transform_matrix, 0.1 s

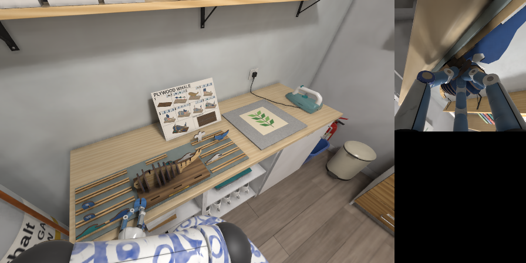R 364 183 45, 88 -41 -26, 35 16 92, 2, tips 0 -11 145, 4 8 144, -5 6 146. Base. Camera 12 110 731, 64 -36 -68, -50 -87 0
matrix: 0.331 0.351 0.876 0.364 0.900 0.163 -0.405 0.183 -0.285 0.922 -0.262 0.045; gripper: 0.002; thumb: 0.000 -0.011 0.145; index: 0.004 0.008 0.144; middle: -0.005 0.006 0.146
base: 0.000 0.000 0.000

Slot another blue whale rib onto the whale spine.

matrix: 0.328 0.363 0.872 0.363 0.900 0.160 -0.405 0.183 -0.287 0.918 -0.275 0.055; gripper: 0.039; thumb: 0.000 0.019 0.124; index: -0.027 -0.016 0.111; middle: 0.029 -0.017 0.109
